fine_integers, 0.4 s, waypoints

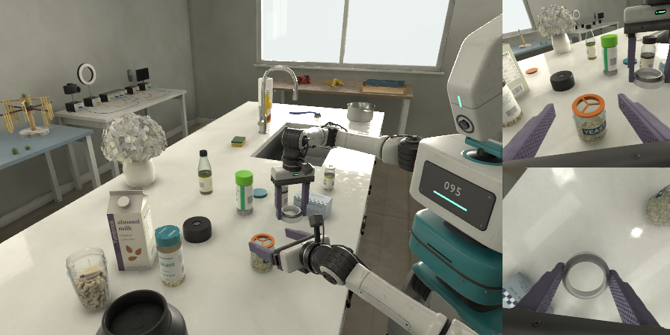R 415 -332 85, 0 0 -100, 100 -6 0, 75. L 547 -163 128, 22 -91 -34, -97 -24 0, 107. Base. Camera 818 550 686, -26 -87 -41, -96 30 -1
41489,-33235,8529,-22871,-21488,-15,7460,54688,-16276,12776,16608,-13061,11668,10672,0,0,0

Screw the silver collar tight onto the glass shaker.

41489,-33231,8548,-22949,-21533,31,6556,54924,-17594,10782,16550,-13062,11716,10672,-19,-5,-3
